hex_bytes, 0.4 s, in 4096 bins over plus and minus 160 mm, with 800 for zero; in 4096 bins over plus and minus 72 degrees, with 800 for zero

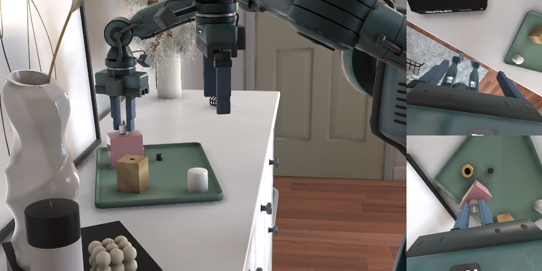R -185 406 1471, 0 100 2, 93 1 -37, 23. L 17 250 1062, 0 100 0, -16 0 99, 110. Base. Camera 1467, 0 28 96, 100 2 0

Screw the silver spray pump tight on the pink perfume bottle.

800800800800800800AC5800800800800800800000800800800
